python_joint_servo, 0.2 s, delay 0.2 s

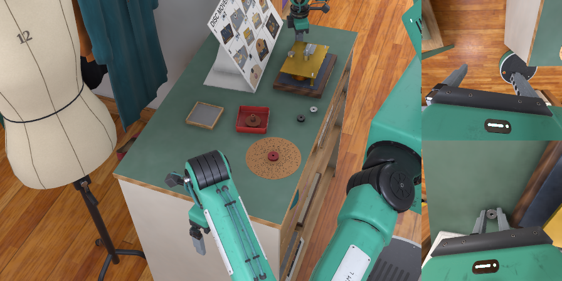R joints 102 56 -118 81 -80 74 -18, 642 -457 16, -1 0 -100, -64 77 1, 24. L joints -51 84 79 125 104 -115 33, 348 488 224, 0 0 -100, 0 -100 0, 110. Torso joints 608. Base. Camera -75 965 1209, 44 -52 -73, -82 -57 -9
right.servo_j([1.781, 0.980, -2.061, 1.417, -1.398, 1.286, -0.311])
right.gripper.move(0.024)
left.servo_j([-0.884, 1.463, 1.385, 2.184, 1.816, -2.013, 0.568])
left.gripper.move(0.110)
torso.move(0.608)
base.move(0.000, 0.000, 0.000)

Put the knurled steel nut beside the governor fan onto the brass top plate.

right.servo_j([1.796, 0.985, -2.053, 1.424, -1.397, 1.308, -0.343])
right.gripper.move(0.000)
